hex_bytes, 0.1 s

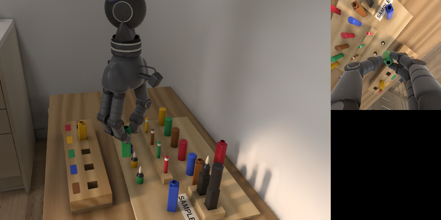R -64 355 557, 2 100 0, -61 1 -79, 14, tips 0 -19 177, 15 18 179, -15 17 178. Camera 517, 3 47 88, 100 -6 0

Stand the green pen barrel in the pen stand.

6BB8157FF80A809778FFF800800800800800800800800800
